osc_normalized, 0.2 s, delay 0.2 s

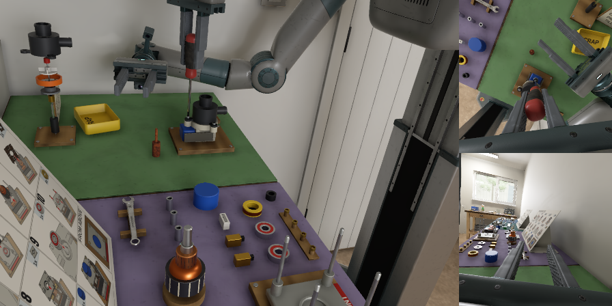R 655 -155 154, 26 97 0, 97 -26 0, 50. L 515 -182 212, 0 0 -100, 57 -82 0, 29. Base. Camera 734 712 484, -31 -82 -48, -95 30 10

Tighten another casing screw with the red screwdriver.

[0.000, 0.000, 0.000, 0.000, 0.000, 0.000, 0.21, 0.007, 0.001, -0.001, -0.011, 0.006, -0.678, 1.00, 0.000, 0.000, 0.000]
